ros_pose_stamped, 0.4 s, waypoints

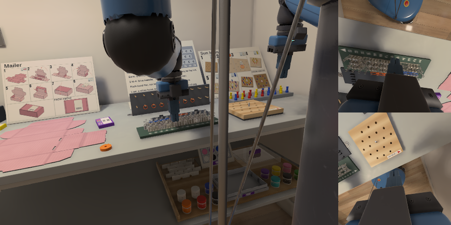R 435 -187 163, 14 0 -99, 0 -100 0, 2. L 380 184 53, 0 0 -100, -29 96 0, 1. Base. Camera -223 172 250, 96 5 -28, 2 -100 -8
right_pose: {position: {x: 0.4350, y: -0.1869, z: 0.1630}, orientation: {x: 0.998, y: 0.002, z: 0.070, w: 0.001}}
right_gripper: {position: 0.0015}
left_pose: {position: {x: 0.3804, y: 0.1843, z: 0.0532}, orientation: {x: -0.146, y: 0.989, z: -0.002, w: 0.001}}
left_gripper: {position: 0.0011}
base: {forward: 0.0000, left: 0.0000, turn_left: 0.000}

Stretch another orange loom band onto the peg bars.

right_pose: {position: {x: 0.4347, y: -0.1868, z: 0.1632}, orientation: {x: 0.998, y: 0.002, z: 0.071, w: 0.001}}
right_gripper: {position: 0.0058}
left_pose: {position: {x: 0.3780, y: 0.1866, z: 0.0530}, orientation: {x: -0.146, y: 0.989, z: 0.001, w: -0.002}}
left_gripper: {position: 0.0071}
